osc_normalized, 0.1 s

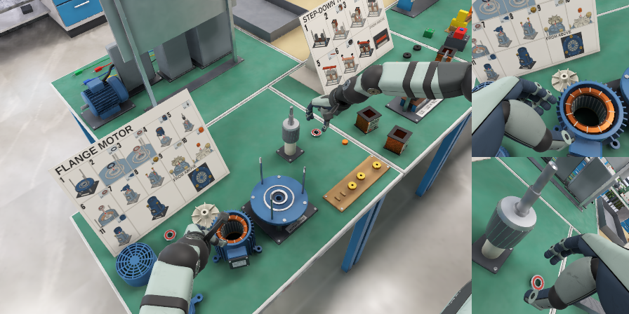R 655 -333 115, 1 11 -99, 99 -15 -1, 50, tips 13 8 105, 20 71 106, 5 71 105, -8 34 56. L 555 142 139, -11 -55 -83, -95 -18 25, 43, tips 13 -11 104, 18 -67 105, 3 -67 105, -10 -69 102. Base. Camera 179 297 902, 53 -35 -77, -64 -76 -10

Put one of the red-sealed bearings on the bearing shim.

[0.027, -0.075, -0.061, -0.044, 0.009, -0.008, -0.24, 0.000, 0.000, 0.000, 0.000, 0.000, 0.000, 0.000, 0.000, 0.000, 0.000, 0.000, 0.000, 0.000, 0.000, 0.000, 0.000, 0.000, 0.000, -0.09, 0.000, 0.000, 0.000, 0.000, 0.000, 0.000, 0.000, 0.000, 0.000, 0.000, 0.000, 0.000, 0.000, 0.000, 0.000]
